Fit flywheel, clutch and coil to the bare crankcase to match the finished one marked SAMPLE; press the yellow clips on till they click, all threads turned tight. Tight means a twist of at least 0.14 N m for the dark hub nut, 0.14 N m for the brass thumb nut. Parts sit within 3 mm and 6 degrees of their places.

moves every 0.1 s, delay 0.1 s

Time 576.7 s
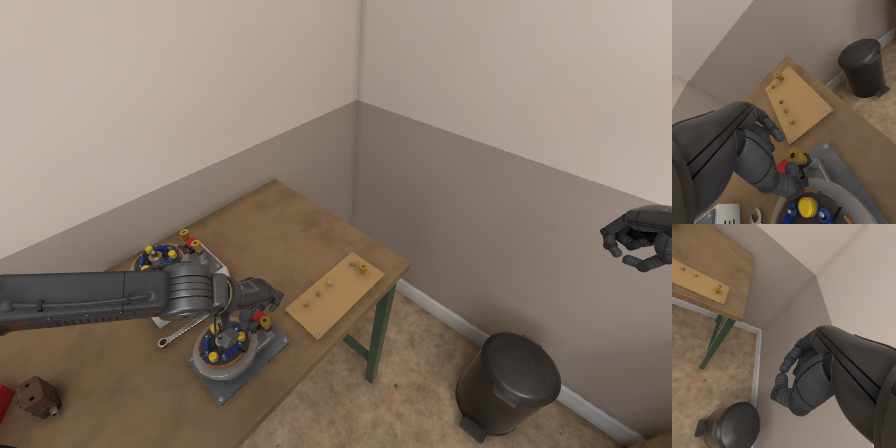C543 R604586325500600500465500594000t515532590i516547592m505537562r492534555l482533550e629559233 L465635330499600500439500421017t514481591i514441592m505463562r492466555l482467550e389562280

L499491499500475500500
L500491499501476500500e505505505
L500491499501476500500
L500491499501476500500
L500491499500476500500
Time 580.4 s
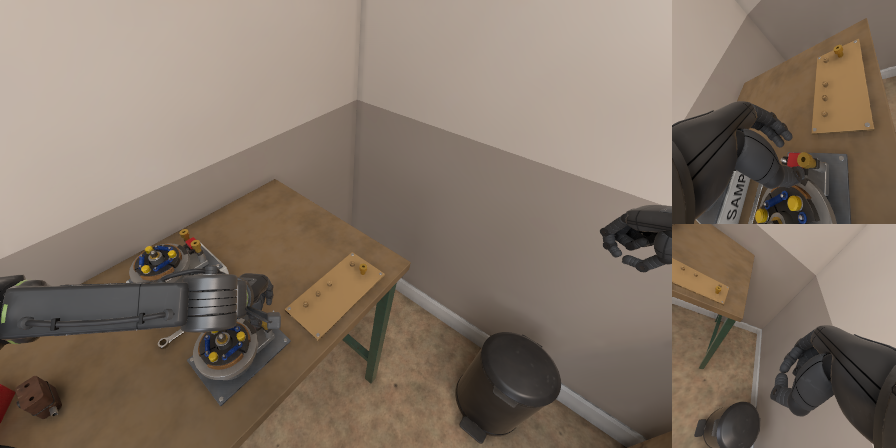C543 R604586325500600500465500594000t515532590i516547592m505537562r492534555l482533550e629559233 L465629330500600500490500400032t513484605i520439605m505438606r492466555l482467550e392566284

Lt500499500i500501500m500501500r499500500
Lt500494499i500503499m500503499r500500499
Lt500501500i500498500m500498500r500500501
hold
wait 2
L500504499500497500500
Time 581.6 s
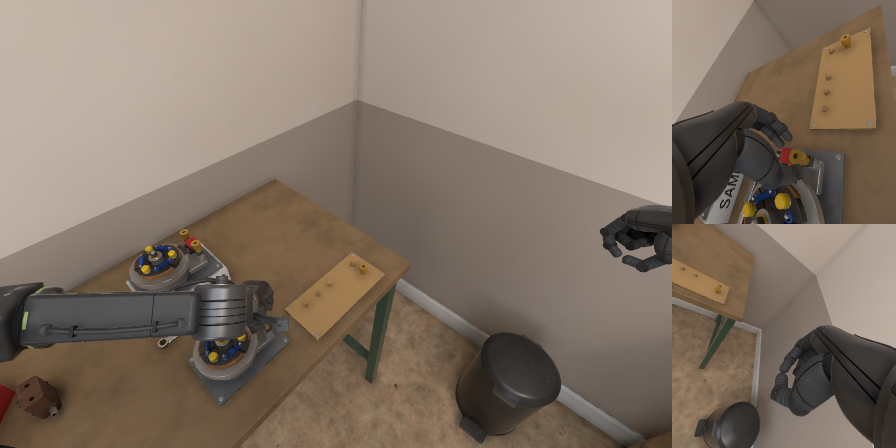C543 R604586325500600500465500594000t515532590i516547592m505537562r492534555l482533550e629559233 L465636330500600500501500400030t513482604i520440605m505439605r492466556l482467550e395571285

L499511499
hold
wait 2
Lt500498500i500502500m500502500
Lt500496500i500504500m500504500
Lm500504500
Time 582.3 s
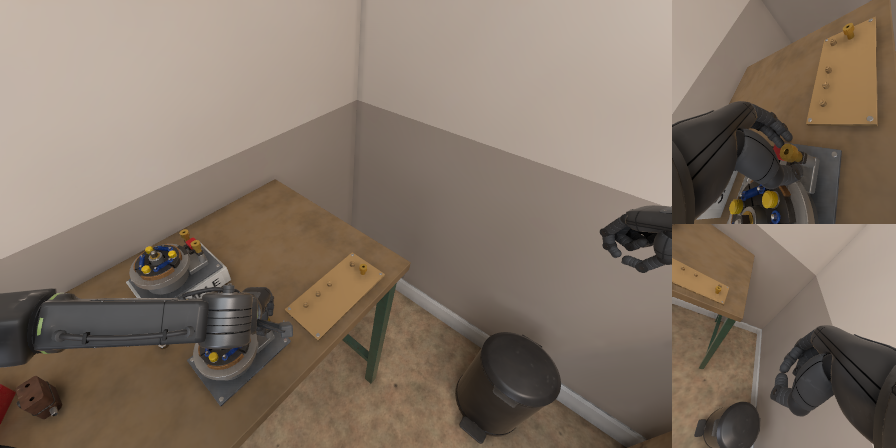C543 R604586325500600500465500594000t515532590i516547592m505537562r492534555l482533550e630559233 L465639330500600500503500400029t513481604i520440605m505439605r492466556l482467550e396572285

Lt500497500i500504500m500504500
Lt500497500i500504500m500504500
Li500504500m500504500
Lt500497500i500504500m500505500
Lt500497500i500504500m501500500
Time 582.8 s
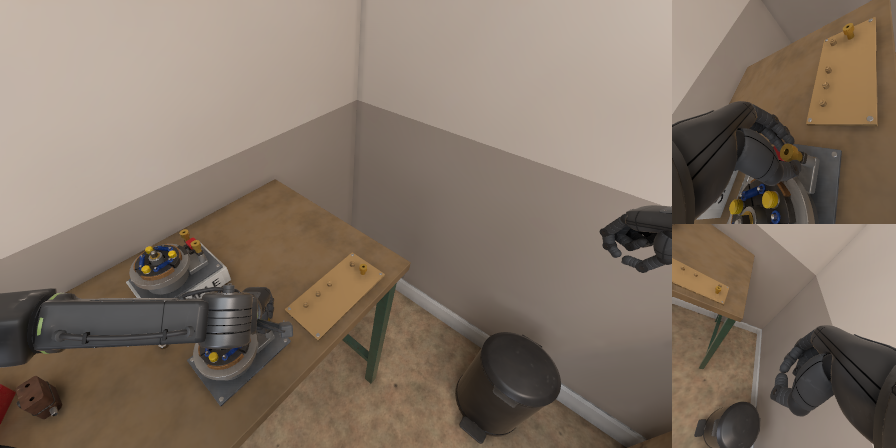C543 R604586325500600500465500594000t515532590i516547592m505537562r492534555l482533550e630559233 L465639330500600500503500400017t513476604i520447605m505446605r492466556l482467550e396572285

Lt500497500i500503500m500499500
Lt500497501i500499500
Lt501489497i499506498m500507498r500500499l501500499
Lt502479492i498512496m500513495r500500497l501500498
Lt502481492i498512496
Lt502479490i498513495m499513494l500500498
Lt502478490r500500498l500500498
Lt502477490i497512495r500500498
Lm499513494r500500498l501500498
Lt502476489i497513495r500500498
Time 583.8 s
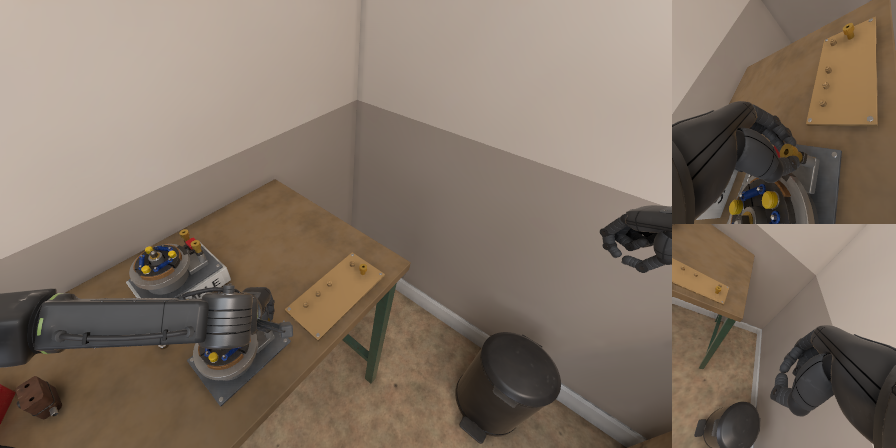C543 R604586325500600500465500594000t515532590i516547592m505537562r492534555l482533550e629559233 L465639330500600500503500400011t514472604i520450605m506448605r492467552l482467546e396572285

Lt503473487i498515494m499515493r500500498l500500498
Lt503471485m499516492r500500498
Li497515493r500499498l500500498
Lt503470484i496515493m498517492l500499499
hold
Lr500499499l500499499
Li496516493m502514493
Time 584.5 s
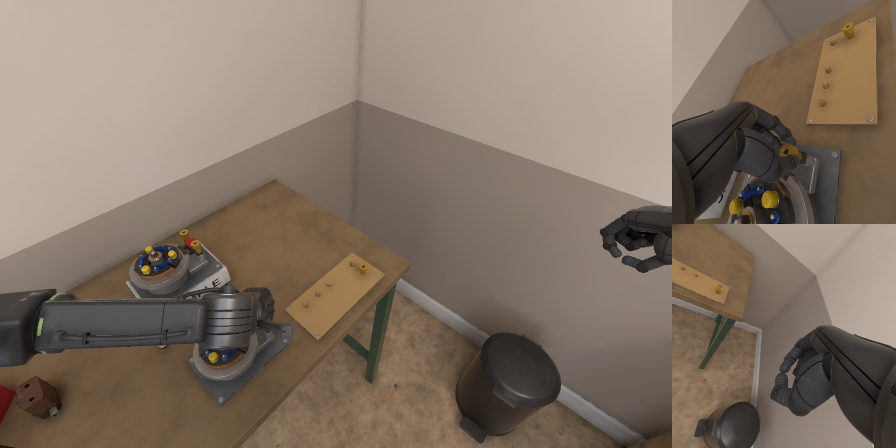C543 R604586325500600500465500594000t515532590i516547592m505537562r492534555l482533550e629559233 L465639330499600500503500400008t514471603i521449605m502451604r492466548l482466543e396572285

hold
L500499499t502473486m501511494r499499499l500499500
Lt501471485m498512493
Lt500470484i497518492m498513493
Lt500477489i498515494m501509495r500499499
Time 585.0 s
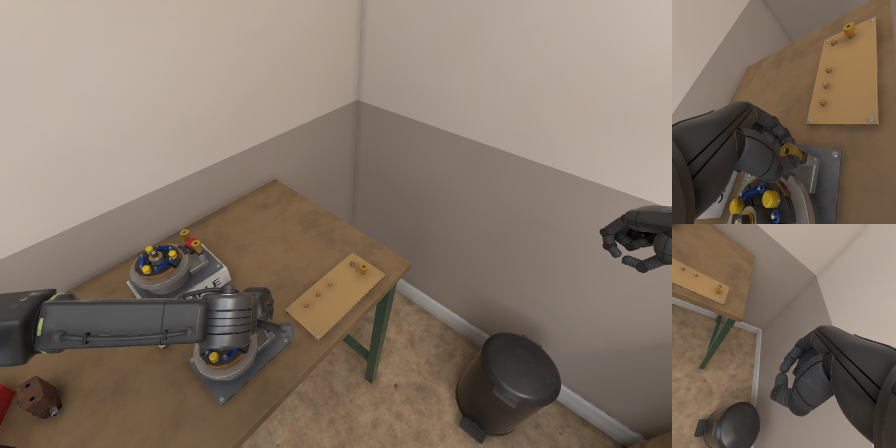C543 R604586325500600500465500594000t515532590i516547592m505537562r492534555l482533550e630559233 L465639330499600500503500400009t514471603i520449605m503450604r491464547l482465543e396572285

Lt500478490i497514495m502509496
L500499499500502500500t501474486i495516493m501511494
L501499499500507500500t501470484i495518492m500514493
L501499499500511500500
L500499499500514500500
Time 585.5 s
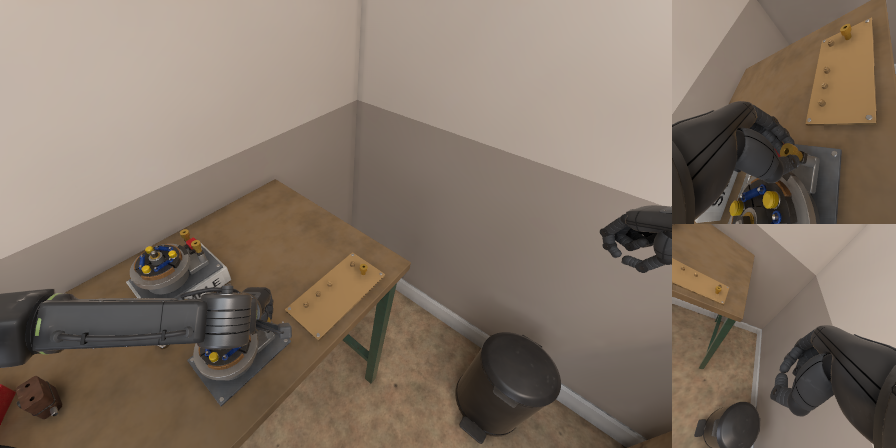C543 R604586325500600500465500594000t515532590i516547592m505537562r492534555l482533550e630559233 L465639330499600500499500400010t514472603i517448605m505449604r491464546l482464543e396572285

L499499499500515500500
L498499499500515500500
L498499499500512499500
hold
Lt499470484
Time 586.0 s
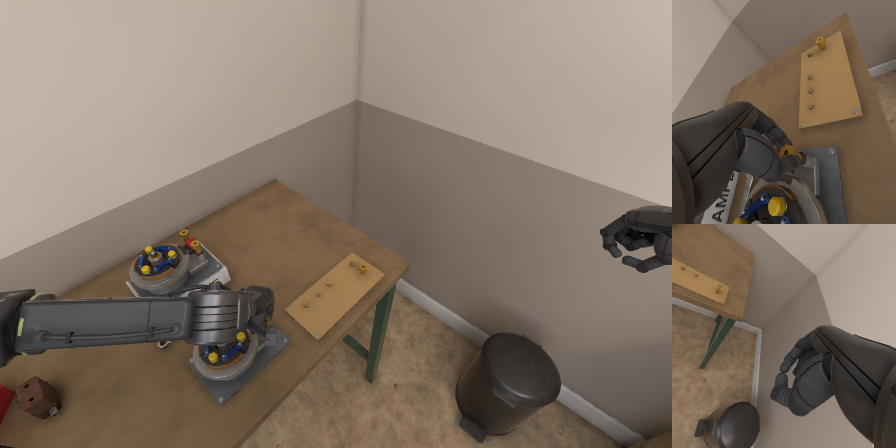C543 R604586325500600500465500594000t515532590i516547592m505537562r492534555l482533550e630559233 L465639330500600500479500402011t515472604i515448605m506449605r491464546l482464543e393570283

L498499499500501500500
hold
hold
L498499498500505500500t497470484i502520491
L498499498500510500500
L498499499500513500500
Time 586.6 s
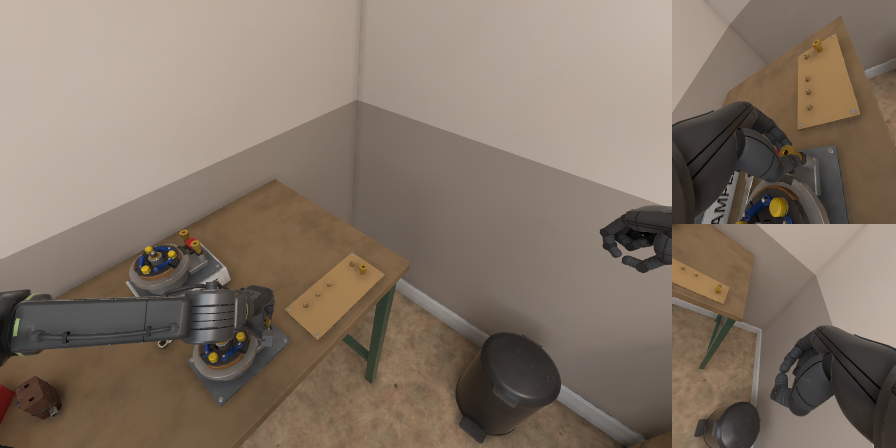C543 R604586325500600500465500594000t515532590i516547592m505537562r492534555l482533550e629559233 L465639330500600500474500404011t515472604i514449605m506449605r491464546l482464543e392569282

L498499499500514500500e496490499
L498499499500514500500
L498499499500514500500t495470484
L498499499500510500500
hold
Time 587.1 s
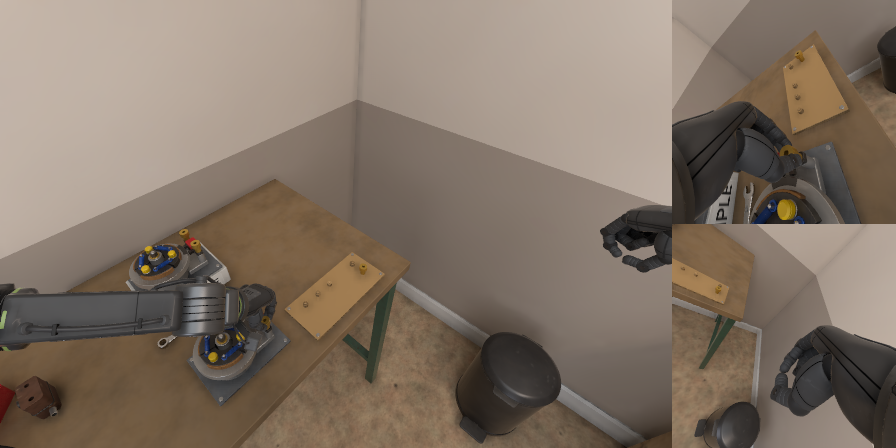C543 R604586325500600500465500594000t515532590i516547592m505537562r492534555l482533550e629559233 L465639330500600500456500410010t517472603i514449605m506449604r491464546l482464543e390566281

Lt492470484
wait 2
Lt496484494i503511496m499507497
Lt501500500i499500500m500501500
Lt500501500i499499500m500499500
L499499498t499502500i498499500m501498500
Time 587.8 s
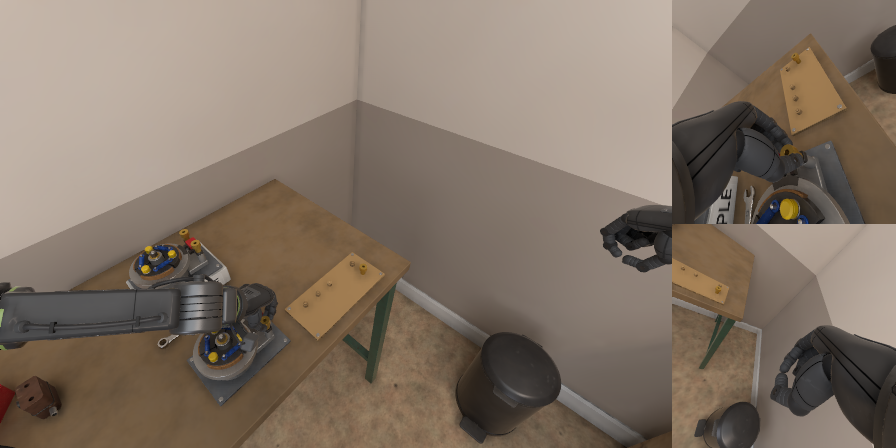C543 R604586325500600500465500594000t515532590i516547592m505537562r492534555l482533550e630559233 L465639330499600500455500411012t519473604i515447605m505449605r491464546l482464543e390565281

Lt498502500i499499500m501498500
Lt498503500i499498500m501497500
Lt497508500i501494500m501493500r500501503l500502502
Lt496507500m500494500l500501502
Lt496505501i503496500r500502506l500501503
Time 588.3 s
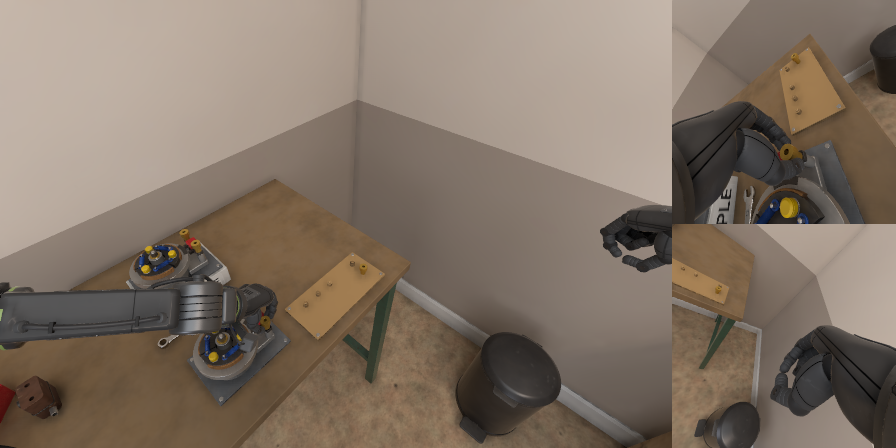C543 R604586325500600500465500594000t515532590i516547592m505537562r492534555l482533550e630559233 L465639330499600500454500411026t516480604i515441606m505442605r492465549l481466544e390565281

Lr500501503
Lm500499500l501502503
Li503500500r500500502l501501503
Ll501501503
hold
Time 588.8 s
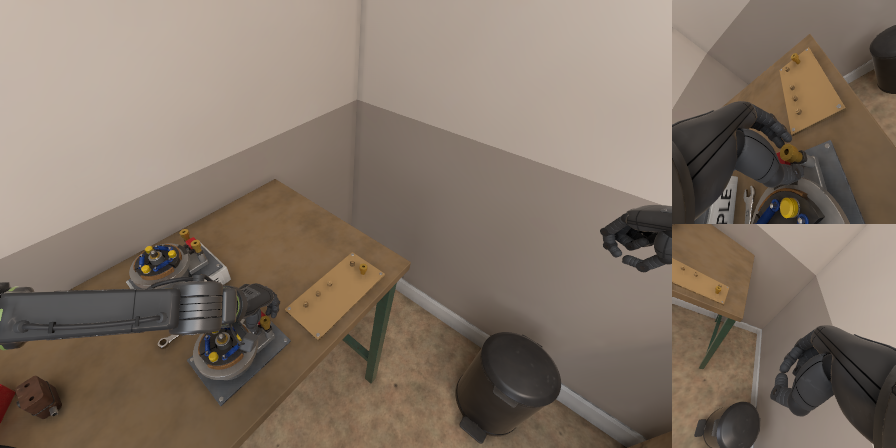C543 R604586325500600500465500594000t515532590i516547592m505537562r492534555l482533550e630559233 L465639330499600500454500411030t513482605i519440606m505440605r492466553l482467548e390565281

Lr500500502
Ll500500501
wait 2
L499495499
L499489499
L499481499
L500475499
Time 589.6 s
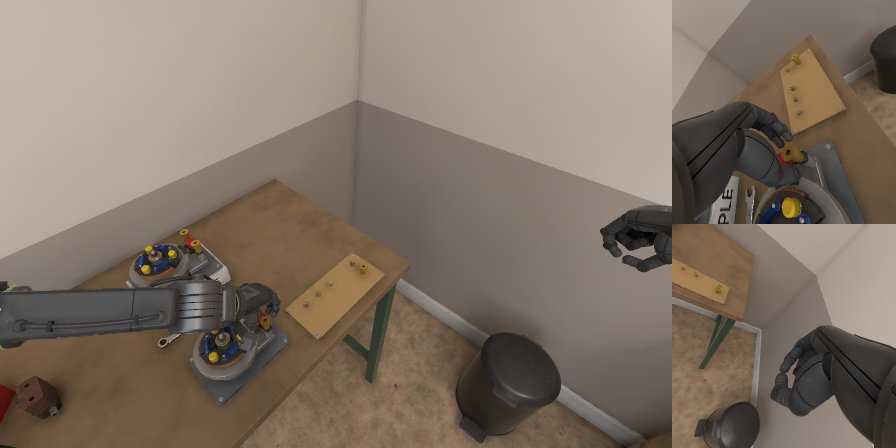C543 R604586325500600500465500594000t515532590i516547592m505537562r492534555l482533550e630559233 L465637330499600500454500411030t513482605i520440606m505440605r492466555l482467550e390564281

L500473499
L500474499500501500500
L499482499
L499490499
hold
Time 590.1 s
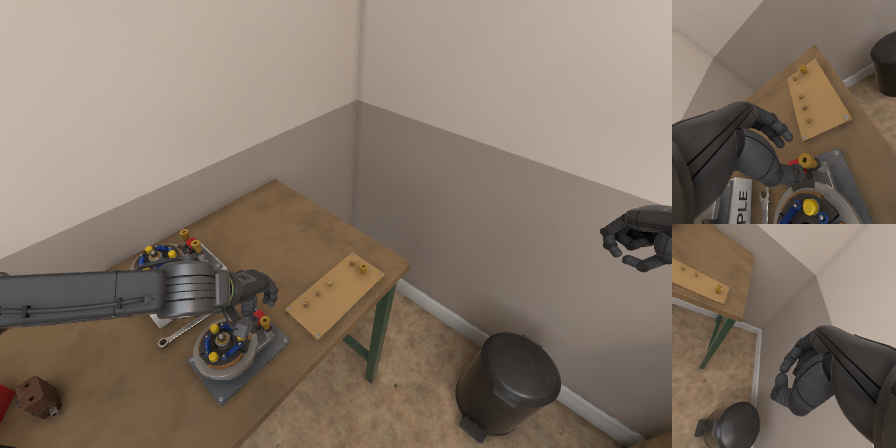C543 R604586325500600500465500594000t515532590i516547592m505537562r492534555l482533550e630559233 L465627330499600500454500411030t513482605i520440606m505440605r492466555l482467550e388559280

hold
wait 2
Lt499503501i499495501m500503499
Lt499512501i497486501m499514489
Lt499521500i496478500m499521476
Lt500524498i495478498m500519463
